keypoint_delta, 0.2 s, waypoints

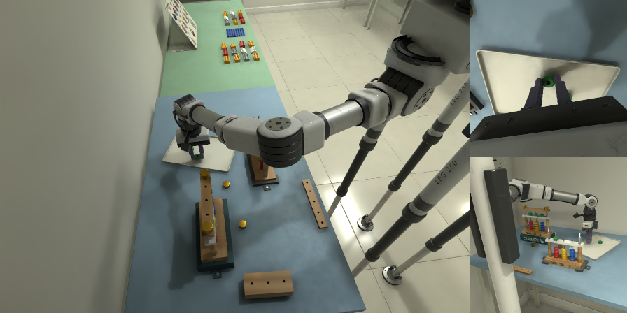R -167 694 631, 0 100 1, -99 0 -13, 24. Base. Camera 1521, -3 75 67, 100 4 0

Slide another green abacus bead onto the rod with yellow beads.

R523460498494500499503500500 B500500500
